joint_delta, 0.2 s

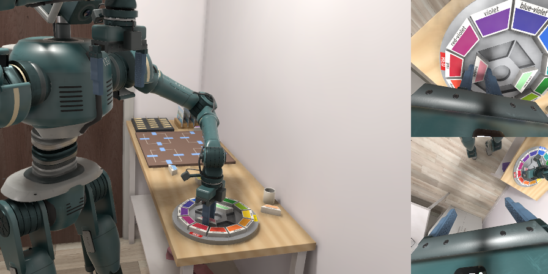R joints 137 33 -97 106 -47 98 -107, 336 -105 503, 0 0 -100, 0 100 0, 110. L joints 39 57 -70 110 -123 76 -123, 361 261 33, 0 -1 -100, -9 100 -1, 26. Torso joints 486. Base. Camera 940 -722 683, -50 81 -32, 83 55 7

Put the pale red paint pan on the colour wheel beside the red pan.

L499500501500500500505515
